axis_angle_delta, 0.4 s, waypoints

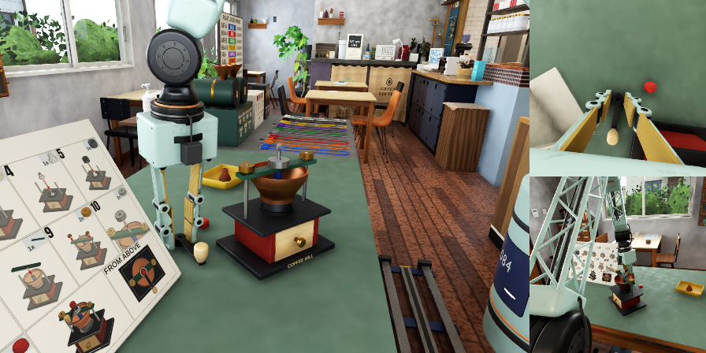R 782 72 27, 7 -6 -100, -66 -75 0, 34. Camera 503 674 380, 17 -93 -34, -98 -19 2

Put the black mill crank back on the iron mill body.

position: 0.0 0.0 0.0; rotation: 0.50 -0.85 0.14 0.1; gripper: 0.0
